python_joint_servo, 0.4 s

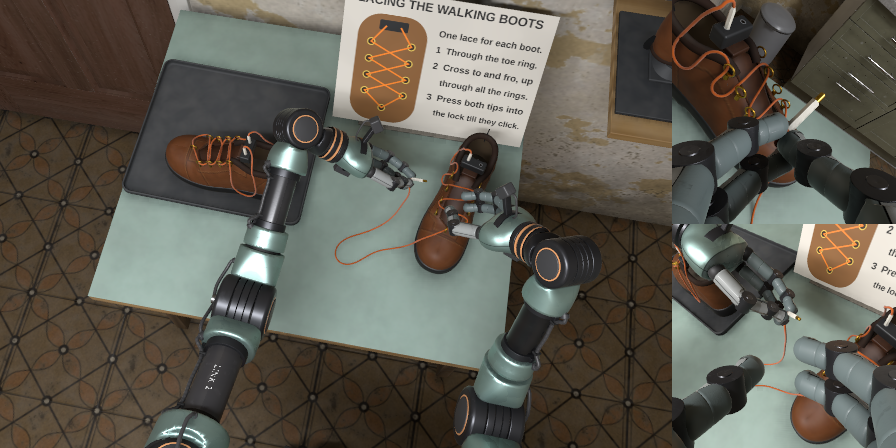R joints 54 -14 92 29 -108 69, 642 -3 1070, 40 66 -64, 79 -60 -13, 18, tips 0 -21 146, 12 14 147, -12 14 147. L joints 58 7 54 62 -97 56, 704 110 960, 16 -83 -54, -76 -45 46, 0, tips 0 5 147, 12 -6 148, -12 0 147. Torso joints 588. Base. Camera 142 33 2144, 34 13 -93, 37 -93 1
right.servo_j([0.940, -0.247, 1.609, 0.510, -1.883, 1.196])
right.gripper.move(0.018)
right.move_thumb(0.000, -0.021, 0.146)
right.move_index(0.012, 0.014, 0.147)
right.move_middle(-0.012, 0.014, 0.147)
left.servo_j([1.020, 0.130, 0.943, 1.079, -1.686, 0.970])
left.gripper.move(0.000)
left.move_thumb(0.000, 0.005, 0.147)
left.move_index(0.012, -0.006, 0.148)
left.move_middle(-0.012, 0.000, 0.147)
torso.move(0.588)
base.move(0.000, 0.000, 0.000)

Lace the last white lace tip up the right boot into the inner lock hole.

right.servo_j([0.940, -0.245, 1.607, 0.513, -1.881, 1.195])
right.gripper.move(0.009)
right.move_thumb(0.000, -0.014, 0.144)
right.move_index(0.012, 0.010, 0.146)
right.move_middle(-0.012, 0.010, 0.146)
left.servo_j([1.021, 0.129, 0.939, 1.078, -1.683, 0.968])
left.move_thumb(0.000, -0.006, 0.142)
left.move_index(0.012, 0.004, 0.144)
left.move_middle(-0.012, 0.006, 0.144)
base.move(0.009, -0.007, -0.005)
